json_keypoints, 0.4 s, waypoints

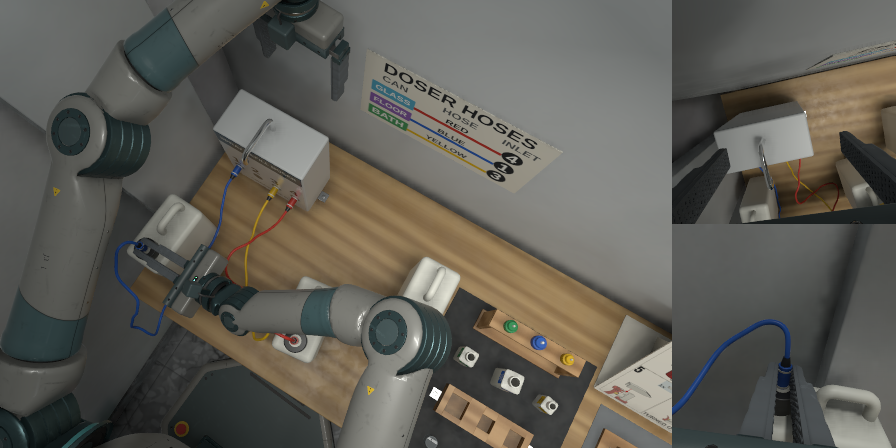R 357 362 1022, -8 96 -26, 100 8 0, 15. L 753 241 1263, 0 0 -100, 0 -100 0, 128. Camera 422 -56 2000, 20 13 -97, 57 -82 0
{"right": {"points": [366.3, 246.5, 1053.6, 340.0, 360.7, 1022.4, 374.5, 363.4, 1022.4]}, "left": {"points": [753.5, 241.3, 1383.0, 753.3, 167.2, 1263.1, 753.2, 315.2, 1262.9]}}

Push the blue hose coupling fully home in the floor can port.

{"right": {"points": [365.8, 247.0, 1054.6, 334.0, 360.7, 1023.3, 379.4, 364.3, 1023.2]}, "left": {"points": [753.3, 241.4, 1382.7, 753.3, 167.3, 1262.8, 753.1, 315.3, 1262.7]}}
